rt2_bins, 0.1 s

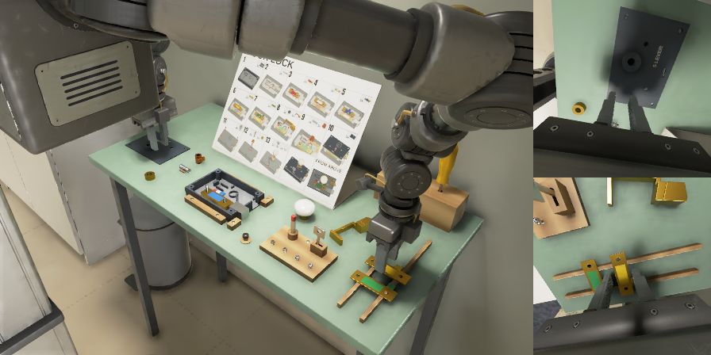R 433 -404 37, 0 0 -100, 100 0 0, 35. L 398 274 46, 0 0 -100, 100 0 0, 24. Base. Camera -173 -649 659, 60 56 -57, 68 -74 0

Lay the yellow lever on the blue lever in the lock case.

0 128 128 126 128 128 128 173 128 128 128 128 128 128 200 128 128 128
